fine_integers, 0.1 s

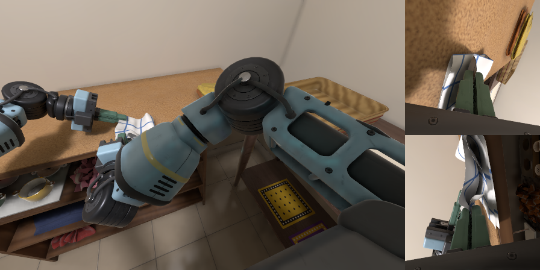R 590 96 877, 99 0 -12, -12 0 -99, 2. L 677 99 884, 4 -86 -52, 3 -52 86, 2. Base. Head -19 45. Camera 227 -26 1192, 67 -23 -70, -32 -95 0
58952,9593,87707,-12965,13019,-11485,178,67739,9889,88369,21130,559,260,189,0,0,0,-3287,7808

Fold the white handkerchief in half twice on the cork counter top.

59084,9468,87666,-12968,13012,-11484,0,67886,9502,88277,21170,532,259,0,8,22,0,-3260,7807
